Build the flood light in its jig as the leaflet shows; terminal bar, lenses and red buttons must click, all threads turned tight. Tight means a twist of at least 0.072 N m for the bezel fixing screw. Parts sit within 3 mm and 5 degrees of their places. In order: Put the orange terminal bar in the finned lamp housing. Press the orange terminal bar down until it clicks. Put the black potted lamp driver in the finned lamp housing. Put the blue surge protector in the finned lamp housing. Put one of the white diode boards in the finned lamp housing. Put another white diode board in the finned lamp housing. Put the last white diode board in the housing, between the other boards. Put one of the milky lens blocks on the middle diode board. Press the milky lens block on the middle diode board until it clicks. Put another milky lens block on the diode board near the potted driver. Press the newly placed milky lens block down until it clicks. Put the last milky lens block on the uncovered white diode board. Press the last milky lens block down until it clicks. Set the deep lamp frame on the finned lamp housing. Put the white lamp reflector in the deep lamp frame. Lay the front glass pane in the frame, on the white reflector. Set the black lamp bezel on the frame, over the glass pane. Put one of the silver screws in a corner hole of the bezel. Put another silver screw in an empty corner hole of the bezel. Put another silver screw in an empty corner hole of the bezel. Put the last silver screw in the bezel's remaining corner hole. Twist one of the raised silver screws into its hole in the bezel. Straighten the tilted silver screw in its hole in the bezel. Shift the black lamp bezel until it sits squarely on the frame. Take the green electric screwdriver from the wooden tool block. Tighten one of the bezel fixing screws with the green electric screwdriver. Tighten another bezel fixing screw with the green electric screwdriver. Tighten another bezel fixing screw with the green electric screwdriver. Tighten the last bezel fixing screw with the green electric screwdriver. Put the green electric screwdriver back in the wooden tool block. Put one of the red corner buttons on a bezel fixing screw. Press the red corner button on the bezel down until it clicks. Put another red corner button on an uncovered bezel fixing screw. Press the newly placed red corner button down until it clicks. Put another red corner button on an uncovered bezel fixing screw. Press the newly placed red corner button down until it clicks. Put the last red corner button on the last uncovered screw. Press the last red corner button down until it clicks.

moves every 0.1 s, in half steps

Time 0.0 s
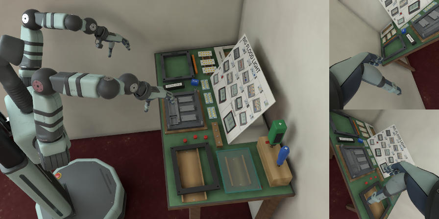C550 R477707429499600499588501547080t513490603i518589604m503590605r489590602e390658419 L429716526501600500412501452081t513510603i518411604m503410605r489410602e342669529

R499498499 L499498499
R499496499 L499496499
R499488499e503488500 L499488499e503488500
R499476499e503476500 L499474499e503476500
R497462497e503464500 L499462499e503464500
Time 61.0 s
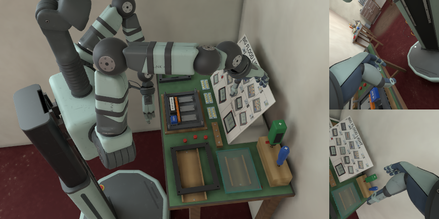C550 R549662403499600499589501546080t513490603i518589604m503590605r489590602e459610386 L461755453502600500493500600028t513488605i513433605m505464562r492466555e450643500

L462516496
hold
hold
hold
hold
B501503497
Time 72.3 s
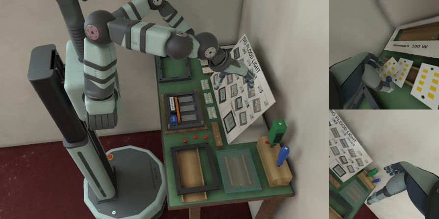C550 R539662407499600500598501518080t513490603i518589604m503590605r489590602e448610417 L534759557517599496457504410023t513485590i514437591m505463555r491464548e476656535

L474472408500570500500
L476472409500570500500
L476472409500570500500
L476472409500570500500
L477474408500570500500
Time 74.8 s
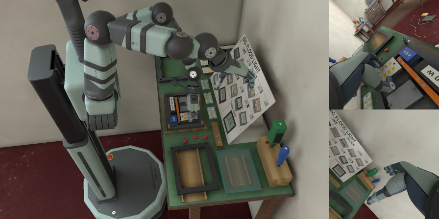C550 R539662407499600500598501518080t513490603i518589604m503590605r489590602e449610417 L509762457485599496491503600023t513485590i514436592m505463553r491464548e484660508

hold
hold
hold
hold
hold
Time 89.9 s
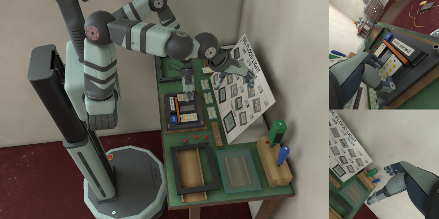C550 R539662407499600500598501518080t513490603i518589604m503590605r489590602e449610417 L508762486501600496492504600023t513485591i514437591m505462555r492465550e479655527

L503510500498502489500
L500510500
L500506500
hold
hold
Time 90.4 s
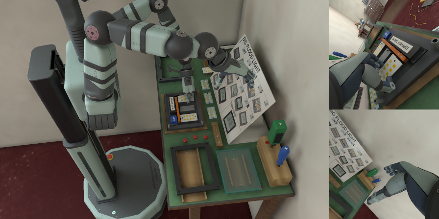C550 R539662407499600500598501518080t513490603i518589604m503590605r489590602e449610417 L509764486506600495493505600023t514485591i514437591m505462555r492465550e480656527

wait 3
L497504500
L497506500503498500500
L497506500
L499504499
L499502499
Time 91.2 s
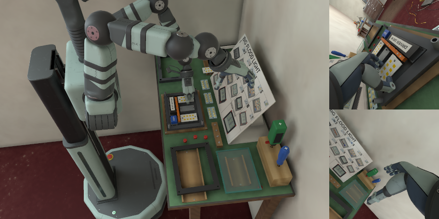C550 R540662407499600500598501518080t513490603i518589604m503590605r489590602e449610417 L508765486505600497492504600023t514485591i514437591m505462555r492465550e480657527

L497502500
L497502500
L497504500
hold
hold
L500502500t501498500i500502500
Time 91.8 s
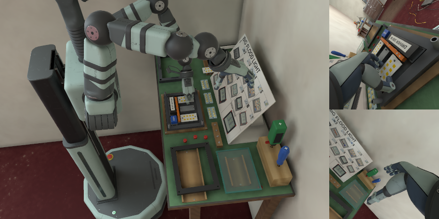C550 R539662407499600500598501518080t513490603i518589604m503590605r489590602e449610417 L508766486506600497492504600023t514485590i514437591m505462555r492465550e480657527

L500500500t500500501i500501500
Lt500501500i500499500
L497498500
L497496500t499502500i500498500
L497494500t499502500i500498500
L497488500t498503500i499496500m500501502r500500502
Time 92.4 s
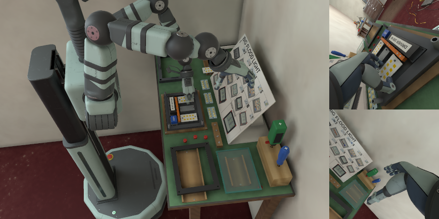C550 R540662407499600500598501518080t513490603i518589604m503590605r489590602e449610417 L508765486505600497492504600026t513487591i514435591m505462555r492465550e480657527

L497482500t499502500m500501504r500501504
L497472500t500502500m500501506r500501504
L497464500m500500505r500501503
L500462500r500500502
L497466500
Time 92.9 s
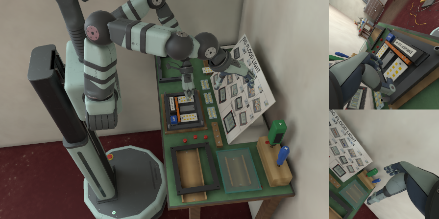C550 R539662407499600500598501518080t513490603i518589604m503590605r489590602e449610417 L508758486505600497492504600030t513490591i513432591m505464561r492466554e477651527

L497478500m500500501
hold
hold
L500500500
B500500499
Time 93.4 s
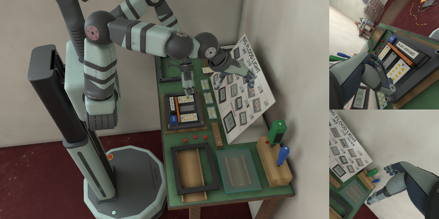C550 R540662407499600500598501518080t513490603i518589604m503590605r489590602e449610417 L508755486505600497492504600030t513490591i513432591m505464562r492466555e476649527

B500500490
B500500474
B501500455
B501500442
R499500496 B501500435
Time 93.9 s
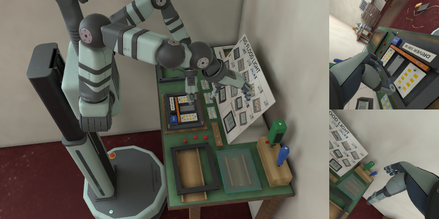C550 R534662393499600500600501507080t513490603i518589604m503590605r489590602e445610412 L512755475505600496503504600030t513490591i513432591m505464562r492466555e485649519

B501500436
B501500445
B501500459
B501501477
hold
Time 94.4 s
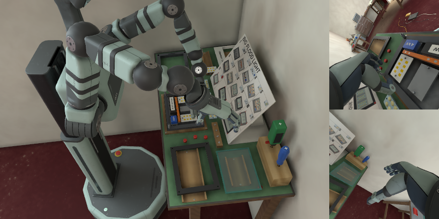C550 R523662371499600500599501490080t513490603i518589604m503590605r489590602e438610406 L515755456504600496521504598030t513490591i513432591m505464562r492466555e496649504

hold
hold
hold
hold
L506496524500498500500t500501500i500499500
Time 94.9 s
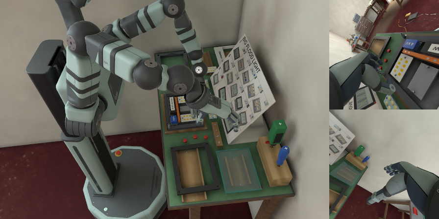C550 R523662371499600500599501490080t513490603i518589604m503590605r489590602e439610406 L516756456504600495520504598030t513490591i513432591m505464562r492466555e496649504

L515492553500494500500
L524494581500492500500
L527496597501492501500
L529498605501490501500
L530498607501490501500
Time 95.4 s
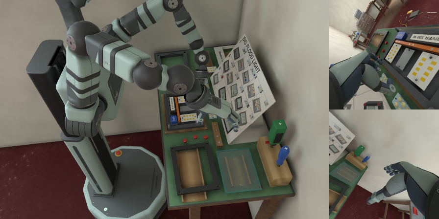C550 R523662371499600500599501490080t513490603i518589604m503590605r489590602e439610406 L522754476504600496514504599031t513491591i513431591m505464562r492466555e494649516

L530500607501490501500
L530502607500490503500
L530502607500490503500
L530500607501490501500
L530498607500490500500
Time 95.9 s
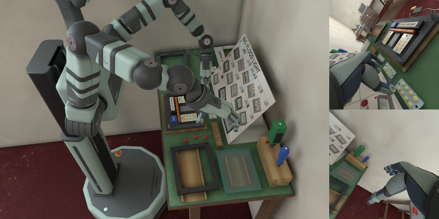C550 R523662372499600500599501490080t513490603i518589604m503590605r489590602e439610406 L530755504502600496505504600031t513491591i513431591m505464562r492466555e491654532

L529500605501488501500
L531500604501488501500
L531504601501490501500
L528516595500492500500
L523530584500492500500
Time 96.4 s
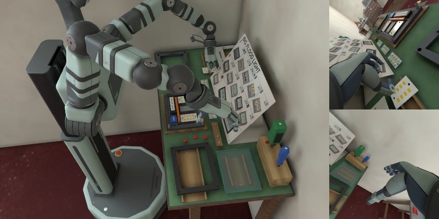C550 R523662372499600500599501490080t513490603i518589604m503590605r489590602e439610406 L538756531501600496496504600031t513491591i513431591m505464562r492466555e487667545

L515540556501492501500
L505540527
L501528507
L499516499
L499506496
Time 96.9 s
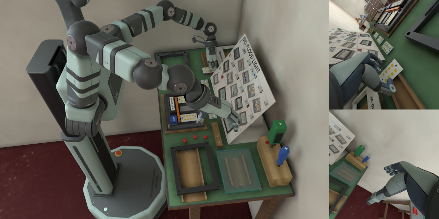C550 R523662372499600500599501490080t513490603i518589604m503590605r489590602e439610406 L541765540500600497492503600031t513491591i513431591m505464562r492466555e486680548

L497502497
hold
hold
hold
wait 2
L496496496
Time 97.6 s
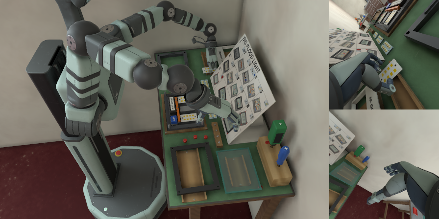C550 R523662372499600500599501490080t513490603i518589604m503590605r489590602e439610406 L541766540500600497492503600031t513491591i513431591m505464562r492466555e486681548

hold
hold
L497498497
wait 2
L497504500
L497508500501500499500
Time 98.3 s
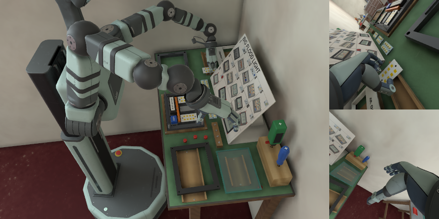C550 R523662372499600500599501490080t513490603i518589604m503590605r489590602e439610406 L541766539500600497492503600031t513491591i513431591m505464562r492466555e487681548

L494512500
L496510498
L497508497
L499506499
hold
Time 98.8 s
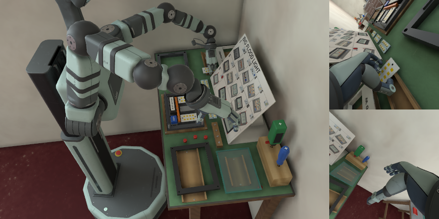C550 R523662372499600500599501490080t513490603i518589604m503590605r489590602e439610406 L541769539501600497492503600031t513491591i513431591m505464562r492466555e487683547

L496500498
hold
L497498497
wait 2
Lt500498500i500502500
Lt501495500i501505500
hold
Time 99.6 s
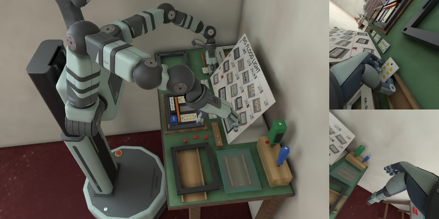C550 R523662372499600500599501490080t513490603i518589604m503590605r489590602e439610406 L541769539501600497492503600028t513489591i513433591m505464562r492466555e487684547

Lt501495500i501505500
Lt500496500i500505500
Lt500500499i500501500
Lt500498499i500503499m500500498r500500499
Lm500500497r500500497
Lt500496500i501504499
Lm500500497
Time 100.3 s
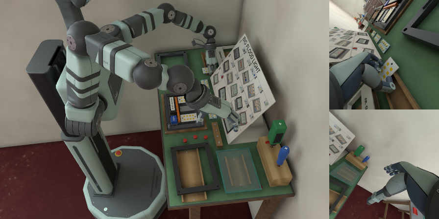C550 R523662372499600500599501490080t513490603i518589604m503590605r489590602e439610406 L541769539501600497492503600023t513486590i514436591m505464560r492466553e487684547

Li501505499r500500498
Lm500500497r500500498
Lt500496499
hold
L497496497m500499499r500499499
L497488497
L490472498
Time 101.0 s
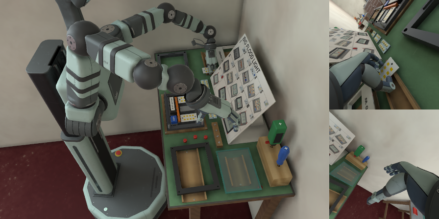C550 R523662372499600500599501490080t513490603i518589604m503590605r489590602e439610406 L540769539501600497492503600023t513485590i514437591m505463556r492465550e487683547

L479456500
L452446500
L428444491e477398504
L425456457
L434472422500500500500
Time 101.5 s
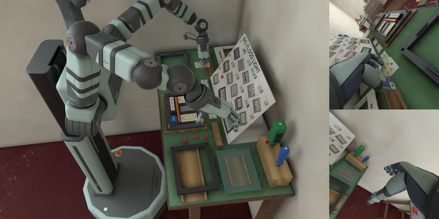C550 R523662372499600500599501490080t513490603i518589604m503590605r489590602e439610406 L528757537501600497492503600023t513485590i514437591m505463556r492465550e483661548

L449486401
L461494393
L466498389
L467498390
L464498390
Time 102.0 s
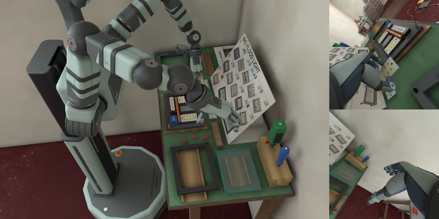C550 R523662371499600500599501490080t513490603i518589604m503590605r489590602e439610406 L519756512501600498492502600023t513485590i514437591m505463556r492465550e487649534

L467498390
L466498389
L467500390
L468504395
L470508403
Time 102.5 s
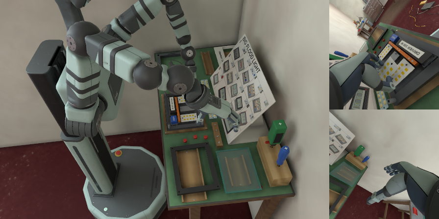C550 R523662371499600500599501490080t513490603i518589604m503590605r489590602e439610406 L510756482501600498492502600023t513485590i514437591m505463556r492465550e491645520

L476518428
L484524455
L493522480
L498516494
L500508500499500499500
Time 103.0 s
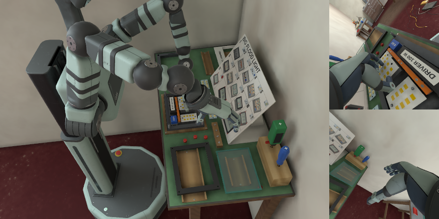C550 R523662371499600500599501490080t513490603i518589604m503590605r489590602e439610406 L507761471501600498492503600023t513485590i514437591m505463556r492465550e495649513

L500502500
hold
hold
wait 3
L497500503
hold
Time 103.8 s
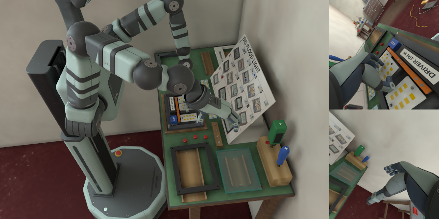C550 R523662371499600500599501490080t513490603i518589604m503590605r489590602e439610406 L507762471501600497492503600023t513485590i514437591m505463556r492465550e496650513

hold
hold
L499506501499502496500
L500512503498504494500
L498512504498502494500
L499506501
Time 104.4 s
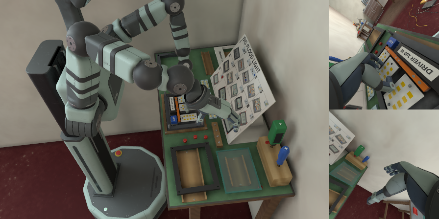C550 R523662371499600500599501490080t513490603i518589604m503590605r489590602e439610406 L507764471504600496494504600023t513485590i514437591m505463556r492465550e496652515

L497502500
hold
hold
hold
hold
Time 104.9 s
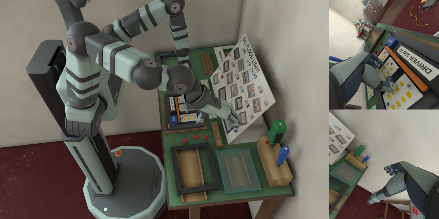C550 R523662371499600500599501490080t513490603i518589604m503590605r489590602e439610406 L507764472505600496494505600023t513485590i514437591m505463556r492465550e497653515

L499500499
L499502496501502501500
L499504496
hold
L499502499
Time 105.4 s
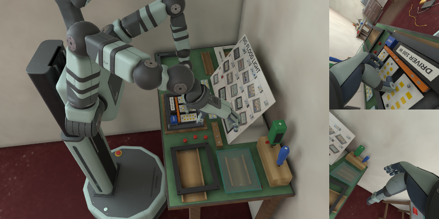C550 R523662371499600500599501490080t513490603i518589604m503590605r489590602e439610406 L507765471504600496495504600023t514485591i514437591m505463556r492465550e497653514

L499502499
L499504499
hold
L499502499
L499504499
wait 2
L499502499t500498500i500502499
Lt500500501i500500501
L499500499t500501500i500499500
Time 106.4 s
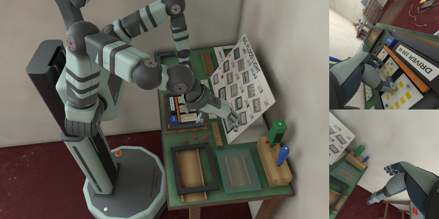C550 R523662372499600500599501490080t513490603i518589604m503590605r489590602e439610406 L507766471504600496494504600024t514486590i514437592m505463556r492465550e497654514

hold
L499498499t499502500i500498500
L497494500t499502500i500498500
L499488501t498503500i500497500
L499482501t499503500m500500501r500500501
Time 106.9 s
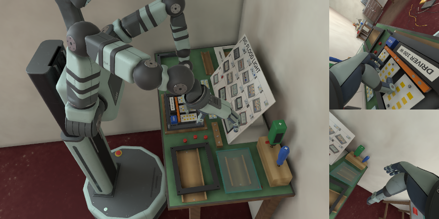C550 R523662371499600500599501490080t513490603i518589604m503590605r489590602e439610406 L507765471504600496495504600027t513488590i514434591m505463556r492465550e497653514

L499474501t500501500i499498500m500501503r500501503
L497470500m500500504r500501504
L497470500m500500505r500501504
L497474500m500500504r500500503
L499484501
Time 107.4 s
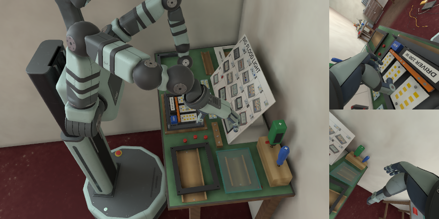C550 R523662371499600500599501490080t513490603i518589604m503590605r489590602e439610406 L507758471504600496495504600029t513489590i513432591m505463562r492466555e494647514

hold
hold
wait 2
L497498500t501501503i500497504m500500504
Lt503507510i502490511m499496520
Lt501514513i502483512m499479536
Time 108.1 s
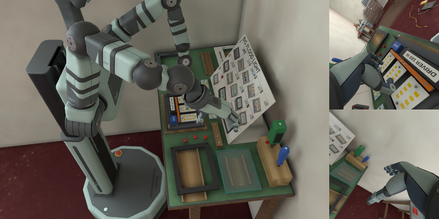C550 R523662371499600500599501490080t513490603i518589604m503590605r489590602e439610406 L507757471504600496495504600033t514491594i513428597m504464569r492466555e493646514

Lt499518509i504483507m500459536
Lt499514503i505490502m501457523
Lt499507500i502496500m501468507
Lt499504500i503499501m501482501
hold
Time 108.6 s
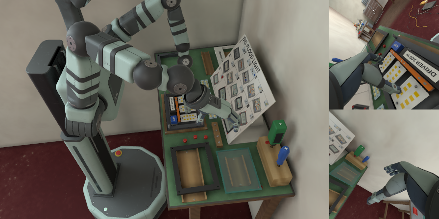C550 R523662371499600500599501490080t513490603i518589604m503590605r489590602e439610406 L507757471504600496494504600081t513509603i518410604m505415605r492466555e493646514

hold
hold
Lm500499500
L501498499t500496501i500502500m500501500
L523490496500498500500m500503500
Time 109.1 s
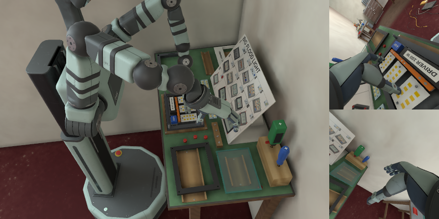C550 R523662371499600500599501490080t513490603i518589604m503590605r489590602e439610406 L508757471504600496494504600081t513509604i519415606m506411605r492466555e493646514

L547482493501498501500
L574482487
L590492484503498503500m500501500
L596514484
L586532485501498504500
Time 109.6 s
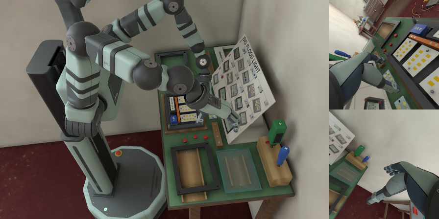C550 R523662371499600500599501490080t513490603i518589604m503590605r489590602e439610406 L529757468502600498493502600078t513507604i519418606m505414605r492466555e496649511

L566536490
L543530494
L519522497
L504514499
L499506499
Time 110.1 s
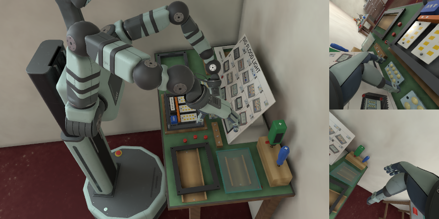C550 R523662371499600500599501490080t513490603i518589604m503590605r489590602e438610406 L537763467500600498492502600078t513507604i519418606m505414605r492466555e500660509

L497502500
hold
hold
hold
L499508501
L497516500
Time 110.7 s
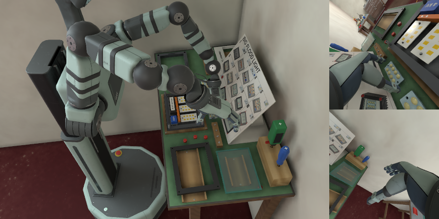C550 R523662371499600500599501490080t513490603i518589604m503590605r489590602e439610406 L537763467501600498492502600078t513507604i519418606m505414605r492466555e500661509

L499518499
L499514499
L497514500
L497510500
L499506499
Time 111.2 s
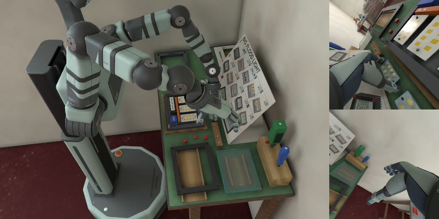C550 R523662371499600500599501490080t513490603i518589604m503590605r489590602e439610406 L537768467501600498492502600078t513507604i519418606m505414605r492466555e501665509

L499504501
L499504501
Li501495498
Li501495498
Li501494497m499500500
Lt499496501i500496498m499502500
Lt500493501i500501499m499505500
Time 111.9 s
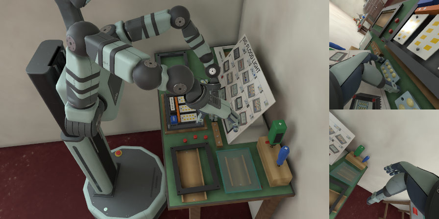C550 R523662371499600500599501490080t513490603i518589604m503590605r489590602e439610406 L537768467501600497492503600079t513507604i520416606m506414605r492466555e501665509

Li500501499m500506500
Li500500499
Lt500494500m500506500
Lt499494500m500506500
Lt499493500i500494498m500506500
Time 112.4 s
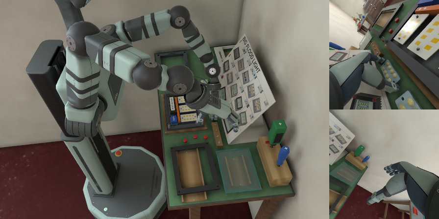C550 R523662371499600500599501490080t513490603i518589604m503590605r489590602e439610406 L537768467501600498492502600071t513504604i520419607m505422605r492466555e501665509

Lt500492500m500506500
Lt500496501m500501501
Lt500494501i500499500m500503501r500500499
Lt500494501i500498499r500500498
Lt500493501
Lr500500498
hold
Lr500500498
hold
L497500500
